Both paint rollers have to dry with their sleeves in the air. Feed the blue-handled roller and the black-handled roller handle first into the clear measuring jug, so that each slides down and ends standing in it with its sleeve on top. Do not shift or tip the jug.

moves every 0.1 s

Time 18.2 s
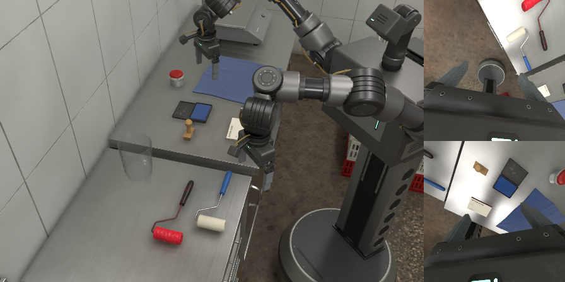C543 R495731597500600500451500587110e543654638 L528726462500600500451500587110e593663472

R500500500500500500460
R501501500498500501460 L508495499
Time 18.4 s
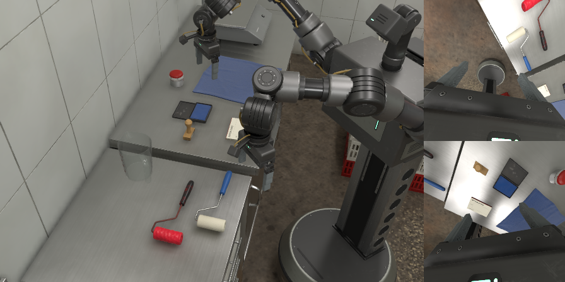C543 R495731597500600500451500587105e543654638 L528726462500600500451500587110e593663472

R503503501495499503460 L521487498e524476480
R505505502491498506460 L535479496e539464472
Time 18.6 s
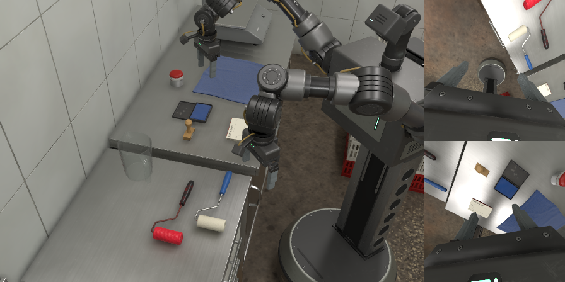C543 R495732597498600496450502587070e543655641 L533724461500600500451500587110e596660469

R507507503488498507460 L544474496e544463471
R508508503485497509460 L543475497e540471475
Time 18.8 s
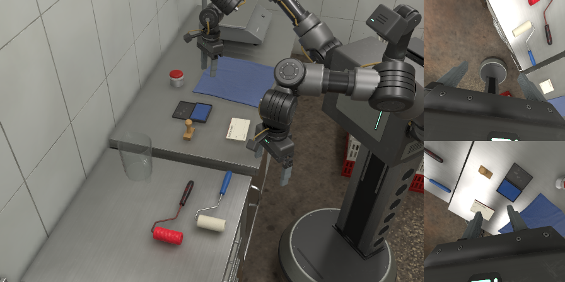C543 R497733598493599487449507586047e545659649 L542718460500600500451500587110e605652463

R507510502483497509469 L536478497e535477481
R507512501482497510500 L523487498e524485490
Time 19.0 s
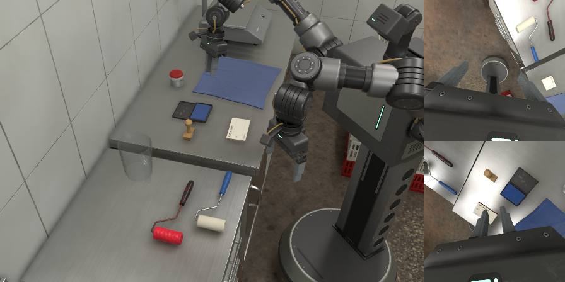C543 R498735598486596476446513583024e547666660 L548714459499600500451500587110e612647458

R507513501482497509500 L511494499
R507513499482497509500
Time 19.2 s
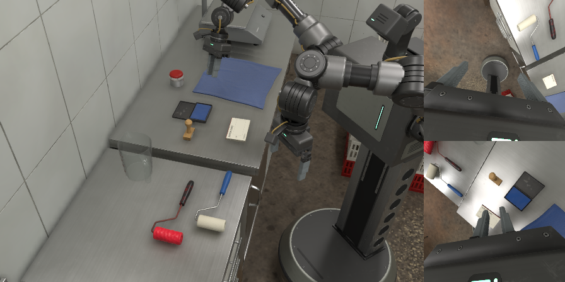C543 R500738598481591464443520580024e550676670 L550714459500600500451500587110e615646457

R508512497482497509500
R509513495482497509500
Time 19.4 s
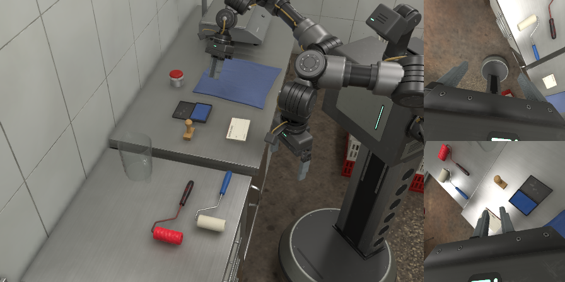C543 R501740598477587455441524577024e552690678 L550714460500600500451500587110e615645457

R509514493482496509500 L500500499
R509516489482496509500
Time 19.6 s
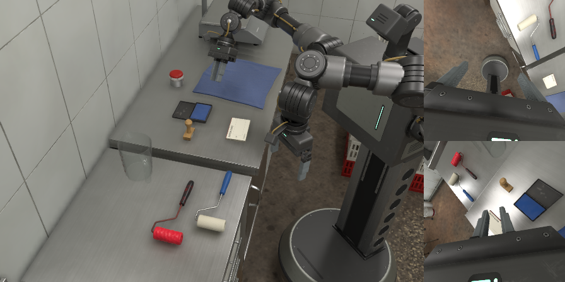C543 R503743596472576442436531571024e553709683 L550714459500600500451500587110e615646457

R509517485482496508500e503595497
R509520478482496507500e513578496
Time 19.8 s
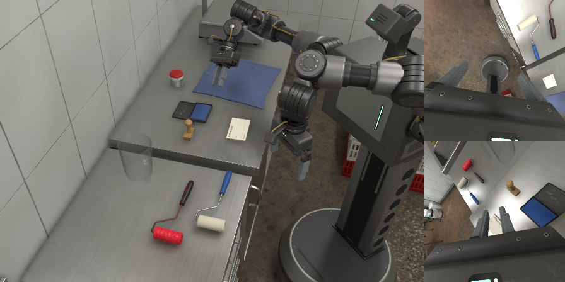C543 R505746593470567432433536565024e553729682 L550714459500600500451500587110e615646458

R509524470483496506500e518562496
R508526461485497504500
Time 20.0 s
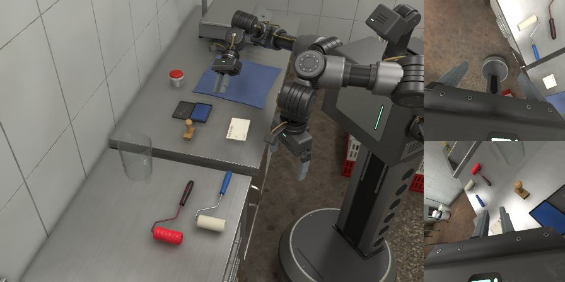C543 R506750588470560426430539560024e557741681 L550714459500600500451500587110e615646458

R506527453489499501500
R502526448495500498500e480518479
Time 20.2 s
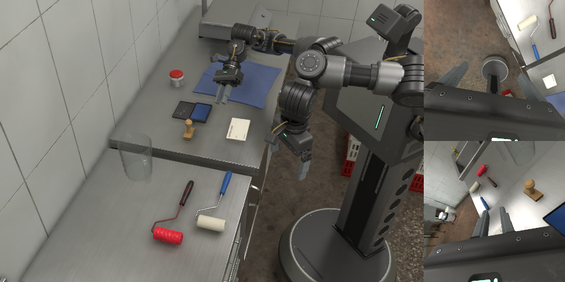C543 R507757577470553420429544556024e557748679 L550714460500600500451500587110e615646458

R499524446499500496500e467512471
R498522447502501494500e458513459
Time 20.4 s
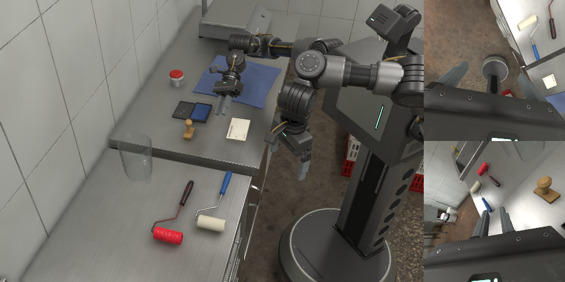C543 R507761567471553420431546555024e551750674 L550714459500600500451500587110e615646458

R497520449504502493500e456510452
R496519449507503492500e453505445
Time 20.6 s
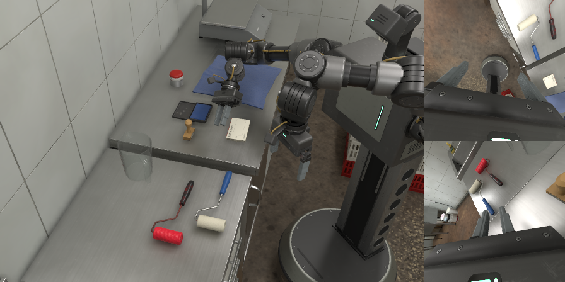C543 R506765557473557422434548558024e542753664 L550714459500600500451500587110e615646458

R495518448509503491500e452494441
R495518447510503490500e453485437
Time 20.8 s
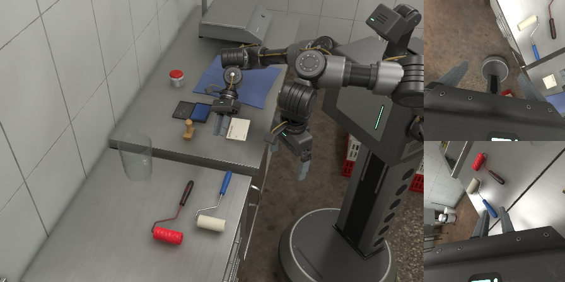C543 R505769546475563426438548562024e533753653 L550714459500600500451500587110e615646458

R494517446512504489500e455476435
R493517446513504488500e460470431
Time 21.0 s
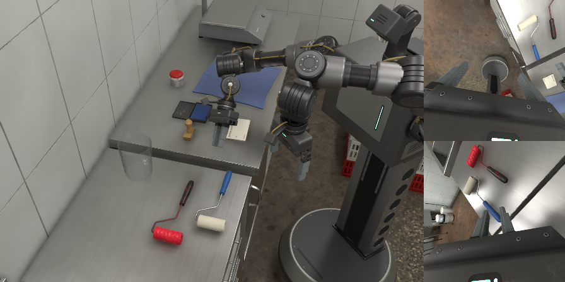C543 R504772538478569431442548566024e524749640 L550714459500600500451500587110e615646458

R493515447514505488500e466465429
R493515447514505488500e473462427
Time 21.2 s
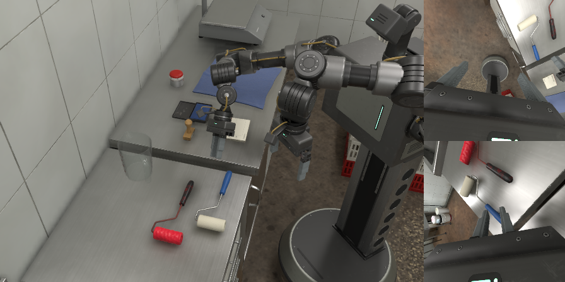C543 R502776525483578440449546573024e517743627 L550714459500600500451500587110e615646458

R493514448515506488500e479457426
R493513449515506488500e487456424
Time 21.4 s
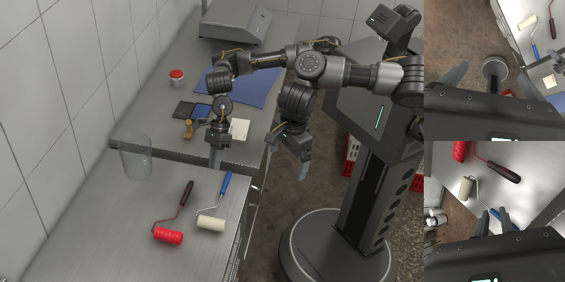C543 R501778515488585449456542579024e513735612 L550714459500600500451500587110e615646458

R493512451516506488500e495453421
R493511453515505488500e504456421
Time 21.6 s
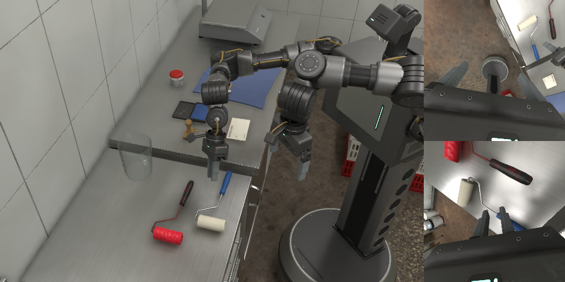C543 R499781505494591458462536585024e511726597 L550714459500600500451500587110e615646458

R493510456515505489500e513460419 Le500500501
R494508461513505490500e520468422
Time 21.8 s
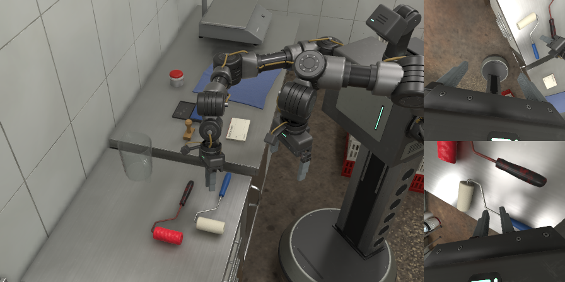C543 R498783496499595468468530590024e513718581 L550714459500600500451500587110e615646458

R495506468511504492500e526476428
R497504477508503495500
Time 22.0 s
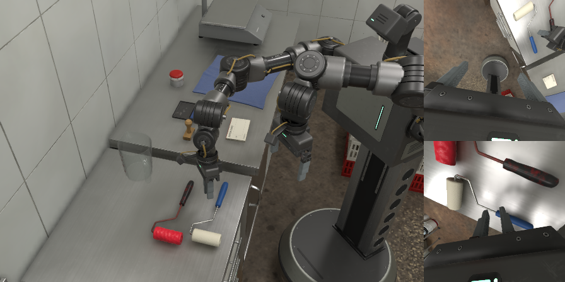C543 R497784491504597475472525592024e518712566 L550714459500600500451500587110e615645458

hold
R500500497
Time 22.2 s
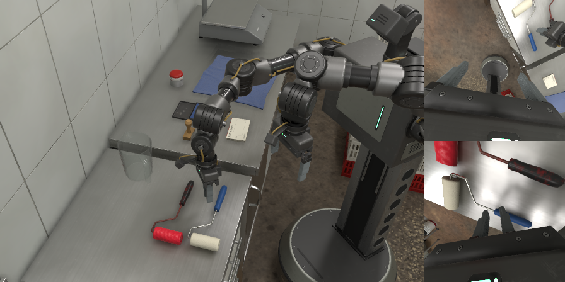C543 R497784489504597477473523593024e522711558 L550714459500600500451500587110e615645458

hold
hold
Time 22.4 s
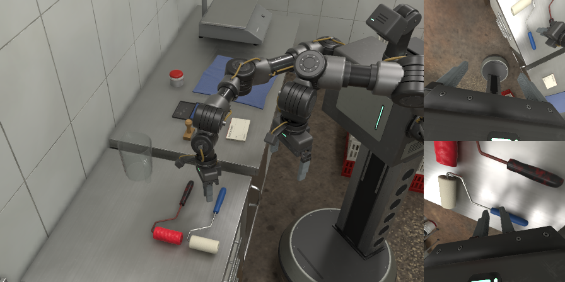C543 R496784489504597477473524593024e522711558 L550714459500600500451500587110e615645458

R499500497501501504500
R498499492502501508500
